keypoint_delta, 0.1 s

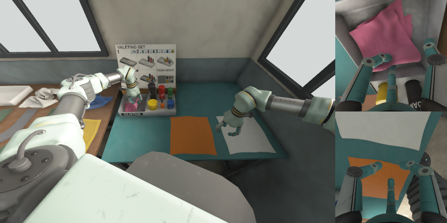R 317 542 320, 0 100 0, -35 0 -94, 46, tips 0 -31 147, 27 15 147, -27 15 146. L -233 597 587, 0 100 -1, -33 1 94, 52, tips 0 85 146, 9 -2 145, -8 -2 145. Base. Head 22 50. Camera 652, 0 77 64, 100 0 0

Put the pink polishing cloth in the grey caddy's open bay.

R500500500t500499500i500500500m500500500 L512519500505500485495500514i493501496m507501496
